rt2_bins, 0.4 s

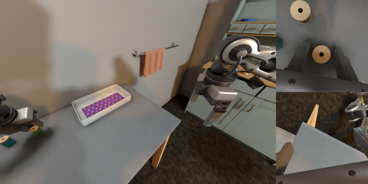R 330 -275 162, 0 0 -100, -97 23 0, 108. L 425 422 53, 35 13 -93, 34 -94 -1, 43. Base. Camera 126 -12 422, 79 -11 -60, -14 -99 0

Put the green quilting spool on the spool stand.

0 128 128 128 128 128 128 5 127 128 120 128 128 128 155 128 128 128
